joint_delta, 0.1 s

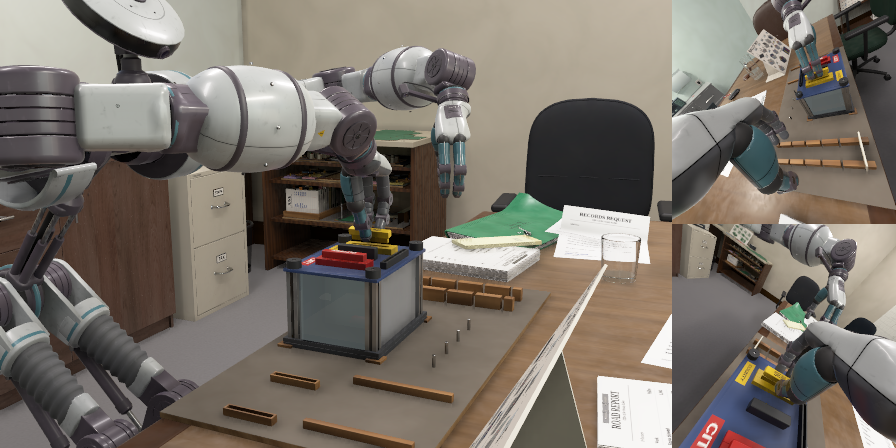R joints 139 43 -100 110 125 -44 -37, 657 30 937, -1 19 -98, 0 98 19, 10, tips 22 43 153, 33 74 155, 9 74 154. L joints 143 69 -98 105 116 -63 -30, 709 306 972, 0 0 -100, -46 89 0, 62, tips 22 -17 153, 34 -99 155, 9 -99 155. Torso joints 279. Base. Camera 1177 -1154 1223, -43 88 -21, 90 44 -1

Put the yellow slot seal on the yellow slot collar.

R493500502499500500492490t501507498i499497499m500496498 L499500500500500500499499t500500500i500500500m500500500 B500500500
